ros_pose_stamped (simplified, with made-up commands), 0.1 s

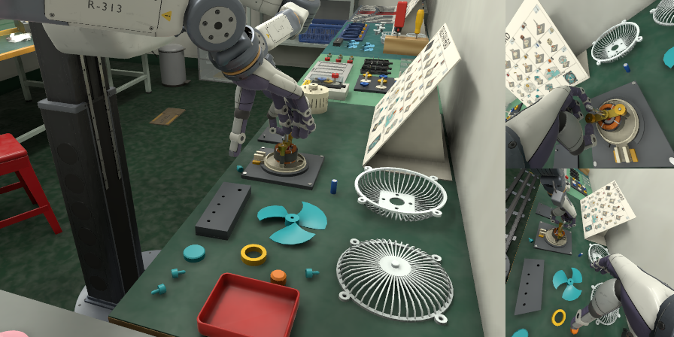R 458 -259 193, 0 -1 -100, 49 87 0, 96, tips 15 -12 123, 21 106 124, 4 106 125, -13 107 122, -28 104 102. L 431 34 64, -2 1 -100, -96 -26 2, 10, tips 12 -29 106, 23 -64 108, 6 -44 74, -10 -41 66, -22 -40 59. Base. Camera 628 -820 459, -28 83 -48, 95 32 0
right_pose: {position: {x: 0.4580, y: -0.2588, z: 0.1932}, orientation: {x: 0.255, y: 0.967, z: -0.003, w: 0.002}}
right_gripper: {position: 0.0960}
right_thumb: {thumb_x: 0.0150, thumb_y: -0.0120, thumb_z: 0.1231}
right_index: {index_x: 0.0211, index_y: 0.1057, index_z: 0.1242}
right_middle: {middle_x: 0.0040, middle_y: 0.1063, middle_z: 0.1253}
right_ring: {ring_x: -0.0125, ring_y: 0.1067, ring_z: 0.1216}
right_little: {little_x: -0.0281, little_y: 0.1044, little_z: 0.1022}
left_pose: {position: {x: 0.4308, y: 0.0340, z: 0.0638}, orientation: {x: 0.795, y: -0.607, z: -0.013, w: 0.002}}
left_gripper: {position: 0.0096}
left_thumb: {thumb_x: 0.0123, thumb_y: -0.0292, thumb_z: 0.1061}
left_index: {index_x: 0.0234, index_y: -0.0637, index_z: 0.1077}
left_middle: {middle_x: 0.0061, middle_y: -0.0439, middle_z: 0.0742}
left_ring: {ring_x: -0.0096, ring_y: -0.0408, ring_z: 0.0665}
left_little: {little_x: -0.0215, little_y: -0.0401, little_z: 0.0594}
base: {forward: 0.0000, left: 0.0000, turn_left: 0.000}

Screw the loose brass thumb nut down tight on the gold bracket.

right_pose: {position: {x: 0.4582, y: -0.2589, z: 0.1930}, orientation: {x: 0.255, y: 0.967, z: -0.003, w: 0.002}}
left_pose: {position: {x: 0.4308, y: 0.0339, z: 0.0639}, orientation: {x: 0.795, y: -0.607, z: -0.013, w: 0.002}}
left_gripper: {position: 0.0101}
left_thumb: {thumb_x: 0.0193, thumb_y: -0.0292, thumb_z: 0.1051}
left_index: {index_x: 0.0184, index_y: -0.0627, index_z: 0.1067}
left_middle: {middle_x: 0.0061, middle_y: -0.0439, middle_z: 0.0743}
left_ring: {ring_x: -0.0096, ring_y: -0.0408, ring_z: 0.0666}
left_little: {little_x: -0.0214, little_y: -0.0401, little_z: 0.0595}
base: {forward: 0.0000, left: 0.0001, turn_left: 0.000}
